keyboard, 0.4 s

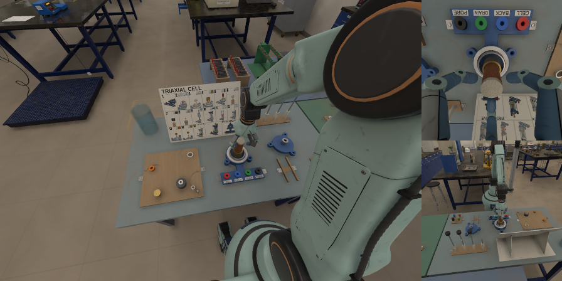R 141 551 374, -1 100 0, -94 0 35, 56, tips 0 -35 137, 31 18 138, -31 18 138. Base. Camera 683, 0 82 57, 100 0 0

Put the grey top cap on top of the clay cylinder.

> r4 thumb 0 0 1
